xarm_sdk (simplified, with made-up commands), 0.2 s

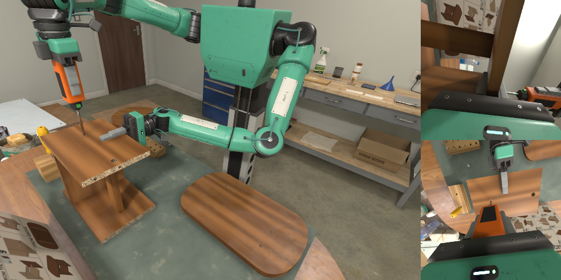R 737 -124 566, -2 0 -100, 7 100 0, 42. L 710 -63 414, 100 -9 0, 0 0 100, 16. Base. Camera 988 479 772, -71 -46 -53, -58 81 6
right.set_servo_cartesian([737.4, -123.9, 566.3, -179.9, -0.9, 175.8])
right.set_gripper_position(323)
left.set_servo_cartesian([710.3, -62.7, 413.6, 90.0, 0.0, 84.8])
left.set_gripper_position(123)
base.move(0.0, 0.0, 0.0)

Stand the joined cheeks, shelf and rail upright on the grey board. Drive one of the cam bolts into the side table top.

right.set_servo_cartesian([736.9, -124.1, 552.3, -180.0, -1.6, 174.9])
right.set_gripper_position(245)
left.set_servo_cartesian([710.2, -62.8, 414.5, 89.7, 0.0, 84.8])
left.set_gripper_position(0)
base.move(0.1, 0.0, 0.0)
